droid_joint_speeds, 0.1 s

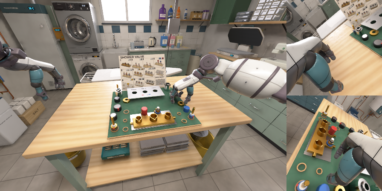R joints 107 65 -71 96 112 -72 -49, 718 -324 99, 0 0 -100, 23 97 0, 35, tips 21 20 154, 21 96 155, 8 55 93. L joints 97 61 -41 113 69 -89 32, 722 318 236, 1 -1 -100, -98 18 -1, 75, tips 21 -11 154, 30 -105 155, 6 -106 154. Torso joints 391. Base. Head -10 33. Camera 238 -15 482, 83 -14 -55, -17 -99 0

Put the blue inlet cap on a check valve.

[-0.05, 0.16, -0.03, -0.19, 0.10, -0.04, -0.30, 0.71, 0.000, 0.000, 0.000, 0.000, 0.000, 0.000, 0.000, 0.000, 0.000, 0.00, 0.00, 0.00, 0.00, 0.00, 0.00, 0.00, 0.37, 0.000, 0.000, 0.000, 0.000, 0.000, 0.000, 0.000, 0.000, 0.000, 0.001, 0.000, 0.000, 0.00, 0.00, 0.00]
